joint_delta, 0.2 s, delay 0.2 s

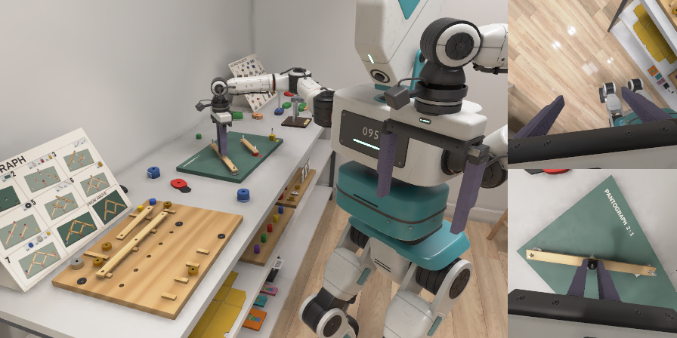R joints 84 118 -87 88 -87 88 -17, 172 -691 841, 0 0 -100, -22 -98 0, 20. L joints -9 138 37 105 -39 94 -143, 349 268 1107, 0 0 -100, 0 -100 0, 128. Torso joints 272. Base. Camera 884 574 1442, -51 -75 -43, -82 57 -2

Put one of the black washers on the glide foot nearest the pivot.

R499499484500501483500480 B500500500
